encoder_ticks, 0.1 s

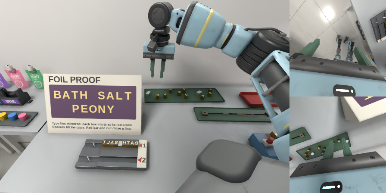R joints 138 59 -91 85 98 -103 -105, 544 -409 988, 0 2 -100, 74 68 1, 26. L joints 156 48 -85 115 126 -107 74, 380 209 1107, -1 0 -100, 0 -100 0, 110. Torso joints 337. Base. Head -40 38. Camera 203 -56 1251, 60 -51 -61, -64 -76 0
3615,2721,1012,3018,3167,878,850,26,3828,2594,1082,3358,3477,833,2887,110,337,0,0,2048,1591,2478

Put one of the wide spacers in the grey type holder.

3541,2669,991,2887,3124,963,897,26,3828,2594,1082,3357,3477,833,2886,110,337,0,0,2048,1592,2478
